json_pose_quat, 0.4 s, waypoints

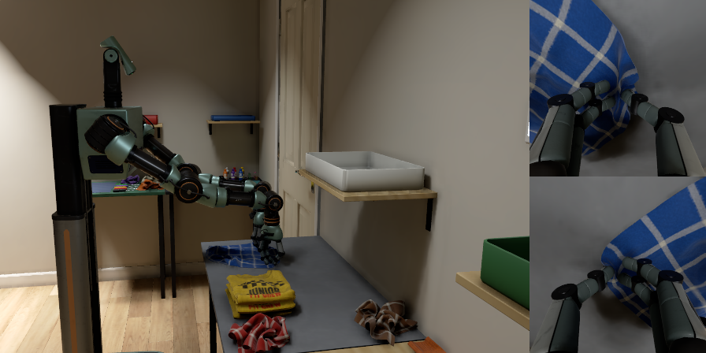R 630 -101 778, 1 4 -100, -76 65 2, 7, tips 0 -13 145, 12 14 147, -12 7 147. L 618 81 778, 2 -6 -100, 82 57 -2, 10, tips 0 14 145, 12 -18 147, -12 -10 147. Base. Camera 431 -1788 1413, 10 98 -18, 100 -10 1
{"right": {"position": [0.630, -0.101, 0.778], "rotation": [0.012, -0.421, 0.907, 0.018], "gripper": 0.007, "thumb": [0.000, -0.013, 0.145], "index": [0.012, 0.014, 0.147], "middle": [-0.012, 0.007, 0.147]}, "left": {"position": [0.618, 0.081, 0.778], "rotation": [0.021, 0.465, 0.885, -0.021], "gripper": 0.010, "thumb": [0.000, 0.014, 0.145], "index": [0.012, -0.018, 0.147], "middle": [-0.012, -0.010, 0.147]}, "base": [0.000, 0.000, 0.000]}

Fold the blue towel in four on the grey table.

{"right": {"position": [0.630, -0.103, 0.774], "rotation": [0.011, -0.421, 0.907, 0.019], "gripper": 0.000, "thumb": [0.000, -0.007, 0.145], "index": [0.012, 0.013, 0.146], "middle": [-0.012, 0.000, 0.147]}, "left": {"position": [0.617, 0.082, 0.772], "rotation": [0.018, 0.466, 0.884, -0.021], "gripper": 0.000, "thumb": [0.000, 0.007, 0.145], "index": [0.012, -0.015, 0.147], "middle": [-0.012, -0.001, 0.146]}, "base": [-0.001, -0.001, -0.001]}
